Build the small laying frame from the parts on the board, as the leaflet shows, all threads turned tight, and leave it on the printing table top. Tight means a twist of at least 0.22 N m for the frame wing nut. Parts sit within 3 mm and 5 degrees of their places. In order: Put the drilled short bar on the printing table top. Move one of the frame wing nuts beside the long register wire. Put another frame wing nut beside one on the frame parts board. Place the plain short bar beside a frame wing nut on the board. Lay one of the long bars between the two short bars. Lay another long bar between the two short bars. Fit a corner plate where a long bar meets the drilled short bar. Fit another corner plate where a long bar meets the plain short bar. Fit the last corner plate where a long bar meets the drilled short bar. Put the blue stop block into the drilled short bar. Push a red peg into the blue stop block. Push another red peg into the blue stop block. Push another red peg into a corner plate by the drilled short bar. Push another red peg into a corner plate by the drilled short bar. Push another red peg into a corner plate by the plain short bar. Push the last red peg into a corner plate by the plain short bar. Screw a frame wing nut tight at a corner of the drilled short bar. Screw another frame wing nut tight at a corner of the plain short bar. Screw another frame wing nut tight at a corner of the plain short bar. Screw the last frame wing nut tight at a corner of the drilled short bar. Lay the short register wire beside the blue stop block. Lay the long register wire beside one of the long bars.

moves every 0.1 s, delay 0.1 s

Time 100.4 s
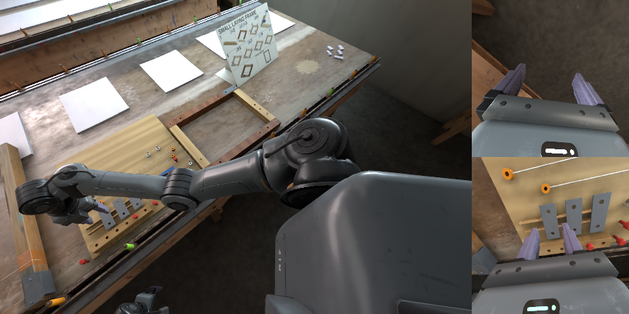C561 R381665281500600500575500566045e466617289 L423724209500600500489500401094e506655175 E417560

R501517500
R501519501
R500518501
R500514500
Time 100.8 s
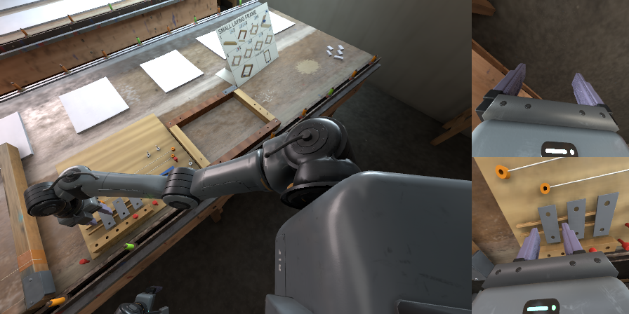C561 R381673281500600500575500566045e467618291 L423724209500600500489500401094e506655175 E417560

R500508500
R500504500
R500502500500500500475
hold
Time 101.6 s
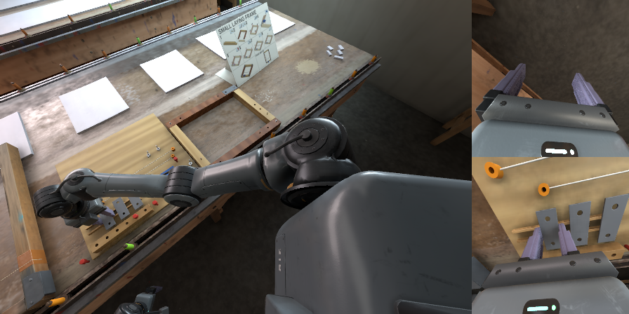C561 R381676281500600500575500566033e467618291 L423724209500600500489500401094e506655175 E417560

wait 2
R500491505500502500500
R501483514500505500500
R503485530500510500500
R505492545500516500500
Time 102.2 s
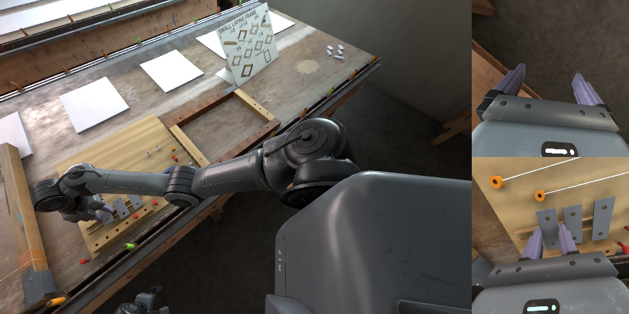C561 R381671287500600500580500559033e468619293 L423724209500600500489500401094e506655175 E417560

R508495555500520500500
R510496559500521500500
R511497560500521500500
R513496560501522500500
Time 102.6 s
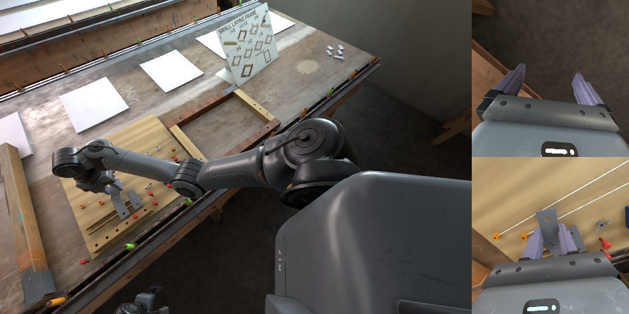C561 R385669313500600499595501531033e471623301 L423724209500600500489500401094e506655175 E417560

R515496559501522500500
R517496558500522500500
R520497557500522499500
R522497556500522499500
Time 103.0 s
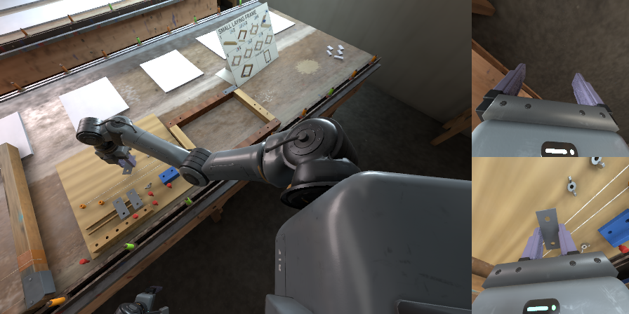C561 R393667339500600499600500498033e475624311 L423724209500600500489500401094e506655175 E417560

R524496555501522500500
R527496554501522500500
R530497553500522500500
R531497552500522500500
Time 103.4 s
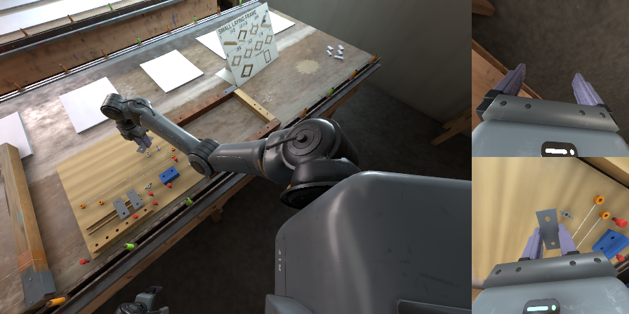C561 R404666363500600499593500464033e480626321 L423724209500600500489500401094e506655175 E417560

R532496551500522500500
R533496550501521499500
R533496546501520499500
R530497541500519500500
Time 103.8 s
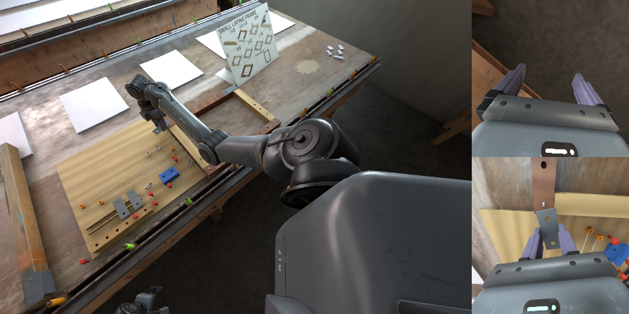C561 R418664385500600500577500436033e486626330 L423724209500600500489500401094e506655175 E417560

R523498531500514500500
R516498520500509500500
R508499509500505500500
R502500502
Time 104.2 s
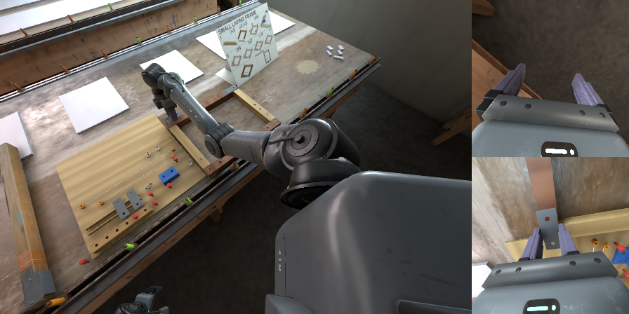C561 R426664395500600499565500424033e489626335 L423724209500600500489500401094e506655175 E417560

hold
hold
R500507500
R500514500501500500500
